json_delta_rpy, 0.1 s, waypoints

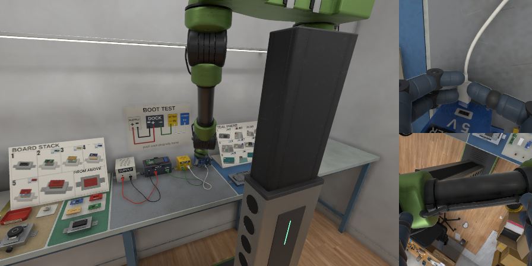R 170 -383 1563, -20 37 -91, 40 -82 -42, 126, tips 0 -75 146, 12 74 147, -12 74 147. L 476 26 876, -2 -31 -95, 1 95 -31, 5, tips 0 10 128, 12 -10 131, -12 -14 131. Base. Camera -509 480 1525, 87 -36 -35, -37 -93 2

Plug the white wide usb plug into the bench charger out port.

{"right": {"position": {"x": 0.1, "y": 0.1, "z": 0.0}, "rotation": {"roll": -0.1, "pitch": 0.1, "yaw": 0.0}, "index": {"index_x": 0.0, "index_y": -0.1, "index_z": 0.0}, "middle": {"middle_x": 0.0, "middle_y": -0.1, "middle_z": 0.0}}, "left": {"position": {"x": 4.1, "y": 0.8, "z": -0.9}, "rotation": {"roll": -5.0, "pitch": -0.5, "yaw": -0.2}, "grip": 0.00, "thumb": {"thumb_x": 0.0, "thumb_y": -4.6, "thumb_z": -1.3}, "index": {"index_x": 0.0, "index_y": 9.7, "index_z": -7.0}, "middle": {"middle_x": 0.0, "middle_y": 11.8, "middle_z": -8.7}}}
